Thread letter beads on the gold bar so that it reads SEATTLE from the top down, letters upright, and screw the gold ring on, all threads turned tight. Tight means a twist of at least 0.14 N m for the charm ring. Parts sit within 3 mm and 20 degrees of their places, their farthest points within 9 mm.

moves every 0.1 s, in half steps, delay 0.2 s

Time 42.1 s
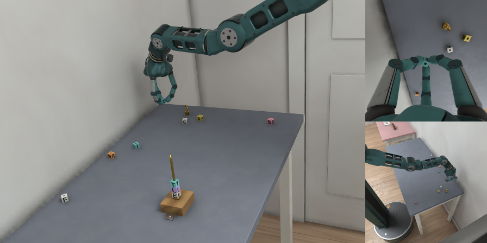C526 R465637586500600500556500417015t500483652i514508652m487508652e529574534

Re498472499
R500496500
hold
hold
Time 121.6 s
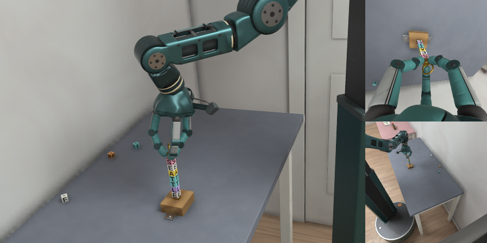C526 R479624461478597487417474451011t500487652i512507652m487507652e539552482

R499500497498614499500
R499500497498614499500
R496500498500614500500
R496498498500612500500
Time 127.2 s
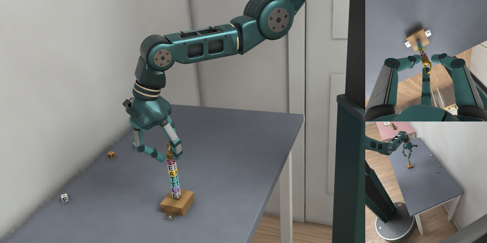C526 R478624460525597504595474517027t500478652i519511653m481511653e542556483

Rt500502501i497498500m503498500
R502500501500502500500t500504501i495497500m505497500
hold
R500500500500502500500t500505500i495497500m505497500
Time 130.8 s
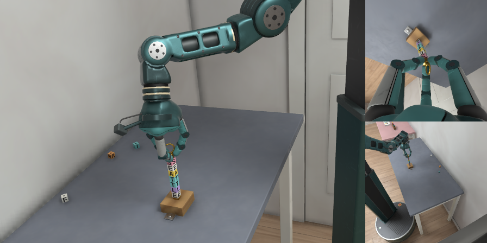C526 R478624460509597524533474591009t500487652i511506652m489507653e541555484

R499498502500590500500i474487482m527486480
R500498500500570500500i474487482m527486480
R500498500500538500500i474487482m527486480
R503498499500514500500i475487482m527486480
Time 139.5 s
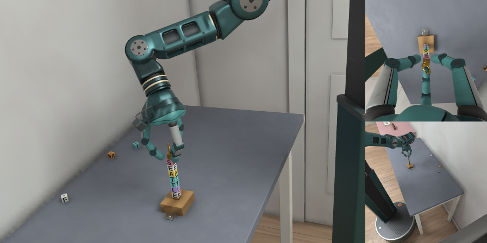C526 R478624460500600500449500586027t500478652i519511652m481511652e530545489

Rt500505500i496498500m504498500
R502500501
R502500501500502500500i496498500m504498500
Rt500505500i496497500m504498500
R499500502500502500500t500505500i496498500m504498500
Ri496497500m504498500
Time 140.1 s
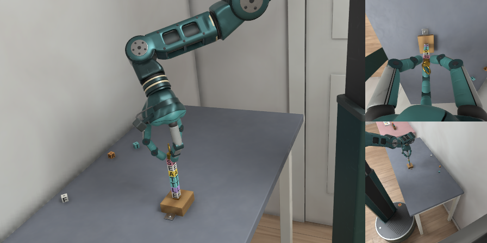C526 R478624461500600500450500587018t500483652i515509652m485509652e531546489

R500498500500504500500t500499500i499500500m502499500
R500500500500510500500t500509495i487493493m513493493
R500500500500536500500t500520488i475486482m524486482
R500500500500564500500t500527483i468481473m532482473
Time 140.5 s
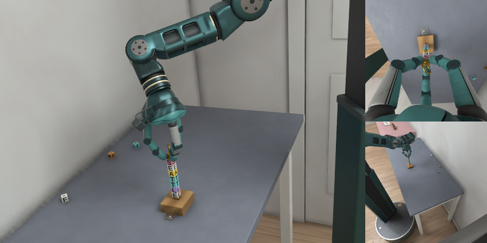C526 R478624461500600500452500588014t500485653i513508653m487508653e532547489

R502498501500576500500m530482475
R502496501499580502500
R500498500499582502500
R501498498500580500500
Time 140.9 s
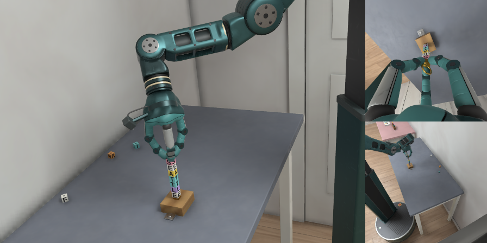C526 R478625461500600500503500600008t500488651i512507652m489506651e543559492

R501498498500580500500t500524485
R500498500500580500500
R502498501500582500500
R502498501499578502500
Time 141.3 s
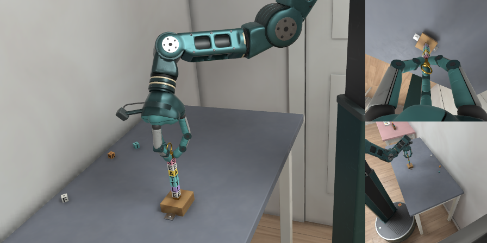C526 R478624461501600500558500582009t500488651i511506652m488507652e552566492

R503498499499558502500
R503498499500538500500
R503500499500520500500
hold
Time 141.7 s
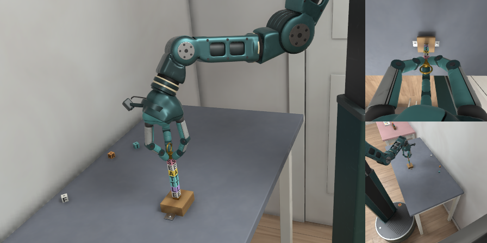C526 R478624461500600500585500553009t500488651i511507652m488507652e556568490

Rm531482474
hold
Rt500518489i476486482m525486482
R502500501499500497500t500506497i491495495m509495495
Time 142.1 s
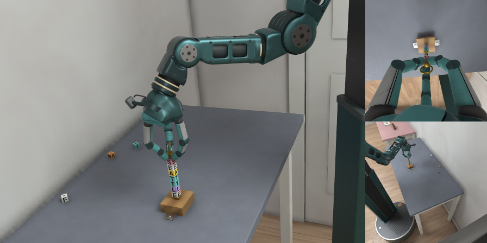C526 R478624461500600500588500548009t500488651i511507652m488507652e557569490

R502500501499496497500t500499500i501500500m499500500
R502500501500492500500t500499500
R502500501500486500500t500498500i502501500m499501500
R502500501500466500500t500498500i502501500m499501500
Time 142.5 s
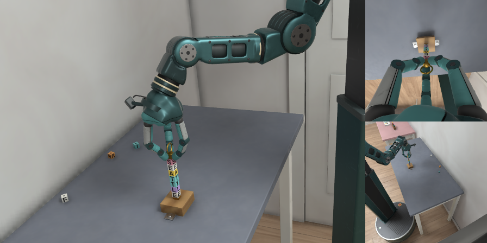C526 R478624461500600500586500551012t500487652i512507652m486508652e556568490

R500498500500444500500t500494500i505503500m496502500
R498498499500424500500t500494500i505503500m495503499
R498500499498408499500t500495501m496502500
R499500502498400499500t500497501m498501500
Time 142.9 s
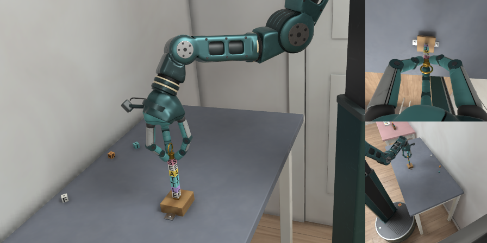C526 R479624461500600501567499575019t500483652i516509652m484509652e553567491

R499498502500402500500
R498498499500418500500
R499500497498436499500
R500500500498462499500
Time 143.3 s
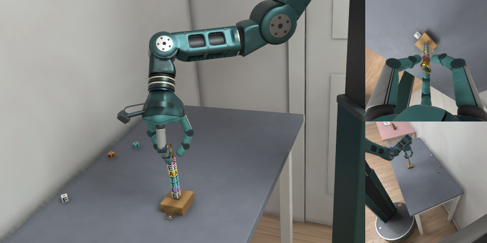C526 R478624461500600500503499600026t500479653i519511652m481511652e542558492

hold
hold
hold
Rt500503500i498499500m502499500
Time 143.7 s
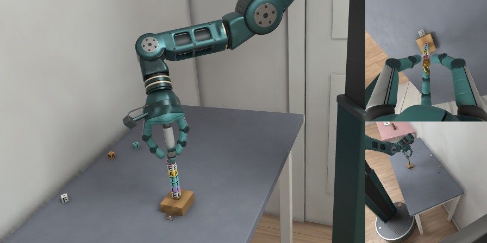C526 R478624461500600500480501598026t500479653i519511652m481511652e538555491

R500500500502502501500t500505500i496498500m504498500
Rt500505500
R500500500500502500500t500505500i496498500m504498500
Rt500505500i496498500m504498500
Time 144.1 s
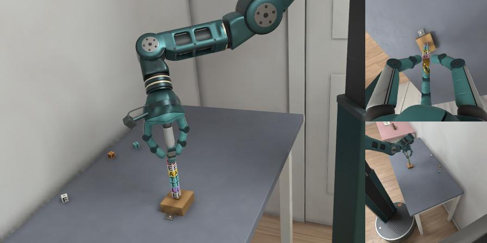C526 R478624461500600500480500598021t500482653i517510652m483510652e539555491

R502500501500502500500t500505500i496498500m504498500
R502500501500504500500t500505500i496498500m504498500
R500500500500508500500t500506497i493496496m507496496
R500500500500530500500t500517490i479488486m521488486
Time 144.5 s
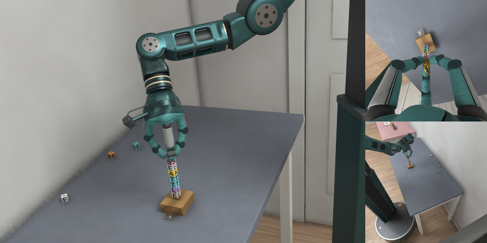C526 R478624461500600500482500598013t500487653i514508653m486508653e539556491

R500500500500554500500t500526482i468482473m532481473
R500498500499566502500t500528480i466480470m534480470
R500498500499566502500m533481471
R500496500499552502500m533481472
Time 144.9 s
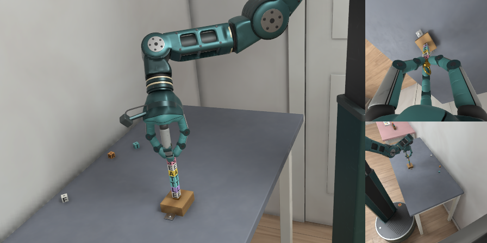C526 R478625461500600500515500599008t500489652i512507652m488507651e545561492

R500496500499534502500
Rt500526482
R499496502500506500500
hold
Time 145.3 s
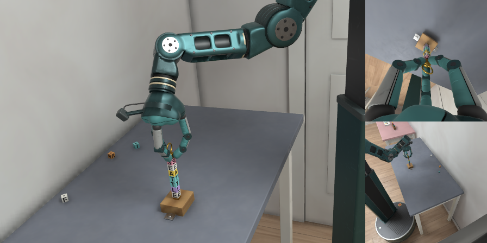C526 R478625460500600500540500592008t500490651i512507652m488507652e550565492

Rm534481471
Rt500519488i473485480m527485480
Rt500507497i490494495m510494495
R501496503t500499500i501500500m499500500
Rt500499500m499501500
Rt500498499i501500499m498501499
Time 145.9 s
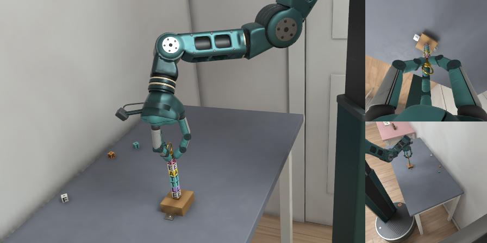C526 R478625460501600500541500591010t500490651i513508652m488507652e549564492

Rt500498499i501501499m499501499
Rt500493500i504502500m496502500
Rt500487501i510506500m490506500
Rt500482501i514508500m486508500
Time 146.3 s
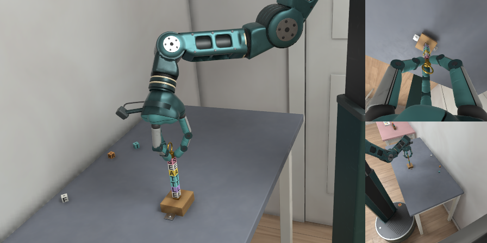C526 R478624461500600500541500591015t500487651i515509652m485509652e550565492

Rt500484501i513507500m487507500
hold
Rt500495500
Rt500498500
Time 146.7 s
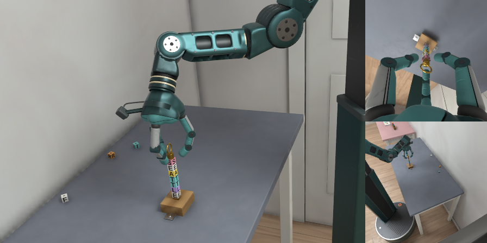C526 R478624461500600500542500591050t500467652i529517652m471517652e550565492

hold
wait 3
R500498500
R500494500
R500482500
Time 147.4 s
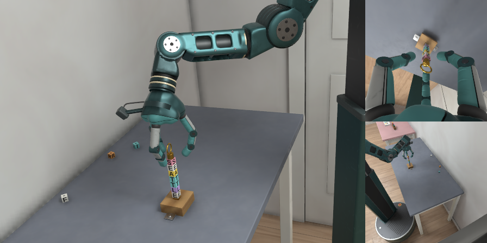C526 R478624461500600500541500591054t500465652i531518652m469518652e550565492

R500464500
R500442500
R496428500
R481426499
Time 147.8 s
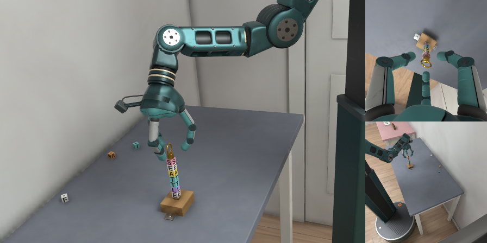C526 R478617461500600500541500591054t500465652i531518652m469518652e550565492

R467436495
R465454496
R473472497
R486488498
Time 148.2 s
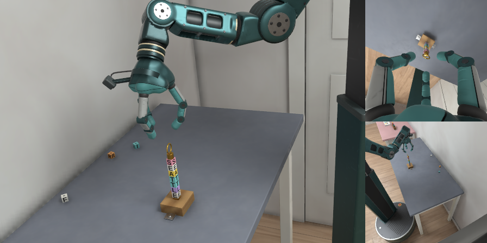C526 R472603460500600500541500591054t500465652i531518652m469518652e543559491

hold
R500498500
hold
hold
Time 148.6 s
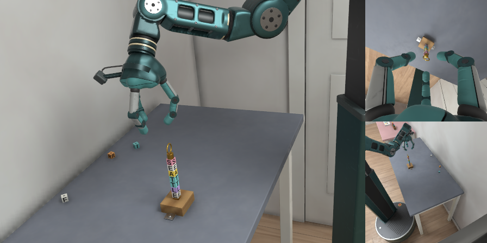C526 R471602460500600500541500591054t500465652i531518652m469518652e541557490

hold
hold
hold
hold
hold
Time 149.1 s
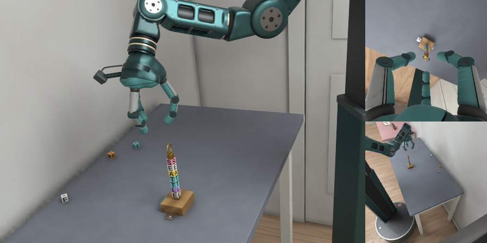C526 R471602460500600500541500591054t500465652i531518652m469518652e541557490

hold
hold
hold
hold
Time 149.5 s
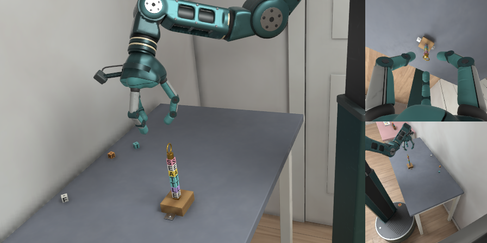C526 R471602460500600500541500591054t500465652i531518652m469518652e541557490

hold
hold
hold
hold
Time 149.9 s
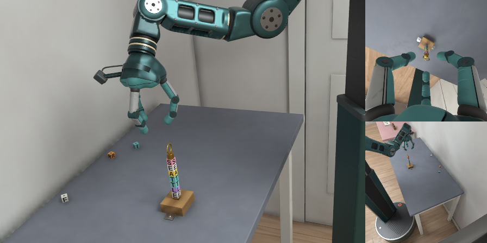C526 R471602460500600500541500591054t500465652i531518652m469518652e541557490

done
